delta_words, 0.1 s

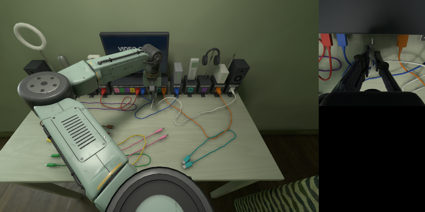R -35 528 528, -1 100 8, 100 1 2, 10. Base. Head 0 50. Camera 579, 0 76 65, 100 0 0

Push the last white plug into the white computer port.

R up 1 away 4 tipaway 1 ccw 1 close 10
